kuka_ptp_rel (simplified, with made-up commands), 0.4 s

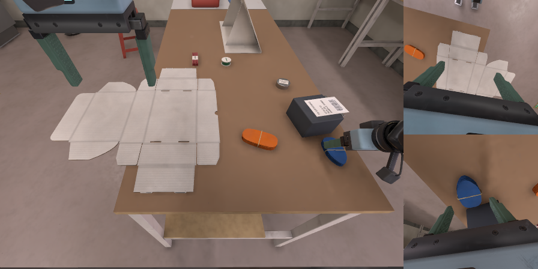R joints 95 80 -77 117 60 -59 45, 513 -414 51, 48 0 -88, 0 100 0, 80. L joints 132 31 -67 103 -73 115 -103, 456 139 319, 0 0 -100, 0 100 0, 110. Torso joints 351. Base. Head 0 52. Camera 209 0 485, 62 0 -78, 0 -100 0

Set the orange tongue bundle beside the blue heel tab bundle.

R: PTP_REL {A1 8.71, A2 -8.28, A3 2.56, A4 -1.37, A5 11.14, A6 -14.23, A7 -15.90}
L: PTP_REL {A1 -0.05, A2 -0.01, A3 -0.04, A4 -0.04, A5 -0.05, A6 -0.03, A7 -0.05}
